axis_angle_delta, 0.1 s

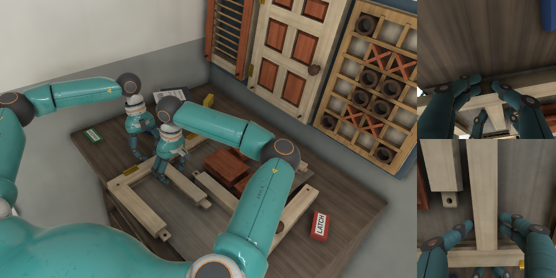R 473 -18 37, 0 -1 -100, -86 51 0, 47, tips 0 -33 145, 12 31 146, -12 31 146. L 532 79 34, -18 -28 -94, 69 -72 8, 18, tips 0 18 146, 12 -17 147, -12 -17 146. Base. Camera -155 -243 742, 75 14 -65, 24 -97 6

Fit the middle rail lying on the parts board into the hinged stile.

right position: 0.0 0.0 0.0; gripper: 3.9; thumb: 0.0 0.4 0.0; index: 0.0 -0.5 0.0; middle: 0.0 -0.4 0.0
left position: 0.0 0.0 0.0; gripper: 1.9; thumb: 0.0 0.0 0.0; index: 0.0 0.0 0.0; middle: 0.0 0.0 0.0
base: 0.0 0.0 0.0
